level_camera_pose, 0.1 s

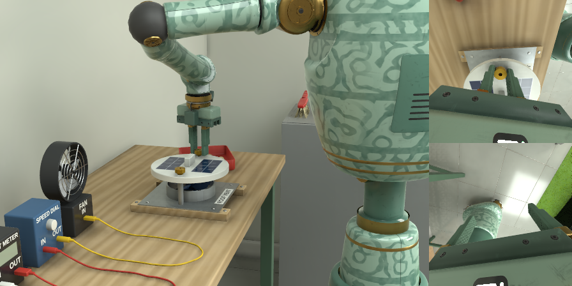R 601 554 1761, 0 100 0, 97 0 25, 110. L -45 427 1480, 0 100 0, 84 0 -54, 25. Base. Camera 545, 0 27 96, 100 1 0
R650639690500600500597500525110 L489607620500600500584500446025 B500500500

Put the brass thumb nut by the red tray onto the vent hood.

L489607620500600500584500446000
